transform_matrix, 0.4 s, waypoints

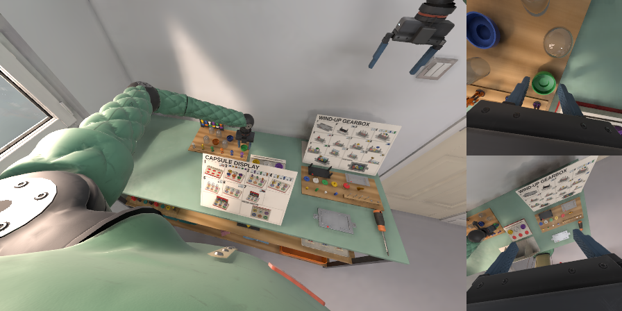R 851 -254 594, 0 0 -100, 0 -100 0, 110. L 801 221 40, 0 0 -100, 17 -99 0, 57. Base. Head 22 52. Camera 138 28 838, 56 23 -79, 37 -93 0
right matrix: 1.000 -0.001 -0.001 0.851 -0.001 -1.000 -0.001 -0.254 -0.001 0.001 -1.000 0.594; gripper: 0.110
left matrix: 0.986 0.165 -0.002 0.801 0.165 -0.986 0.001 0.221 -0.002 -0.001 -1.000 0.040; gripper: 0.057
base: 0.000 0.000 0.000
head: 0.384 0.906

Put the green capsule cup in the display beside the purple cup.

right matrix: 1.000 -0.001 0.000 0.851 -0.001 -1.000 -0.001 -0.254 0.000 0.001 -1.000 0.594
left matrix: 0.986 0.165 0.001 0.802 0.165 -0.986 0.001 0.221 0.001 -0.001 -1.000 0.032
